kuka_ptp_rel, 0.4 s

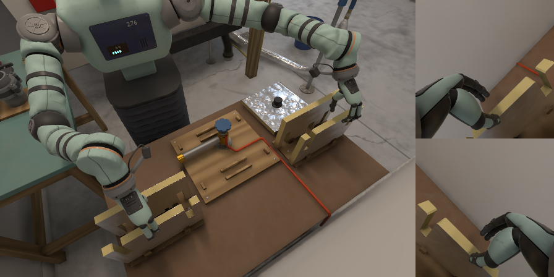R joints 71 22 -31 68 60 -96 59, 668 -78 202, 0 0 -100, 99 15 -1, 36, tips 12 15 105, 18 63 106, 3 63 105. L joints 41 73 -18 71 90 -74 29, 576 544 200, 0 0 -100, -99 -15 0, 36, tips 12 -15 105, 18 -64 106, 4 -64 105. Torso joints 238. Base. Camera 857 32 725, -56 16 -81, 36 93 -6

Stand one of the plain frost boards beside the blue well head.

R: PTP_REL {A1 -0.44, A2 0.03, A3 -0.14, A4 0.07, A5 -0.37, A6 0.55, A7 -0.19}
R: GRIP(36.2)
R: SET_thumb({thumb_x 0.4, thumb_y 1.1, thumb_z 0.0})
R: SET_index({index_x 0.0, index_y -1.1, index_z -0.3})
L: PTP_REL {A1 0.37, A2 0.86, A3 -1.50, A4 0.16, A5 0.69, A6 0.97, A7 0.08}
L: GRIP(35.8)
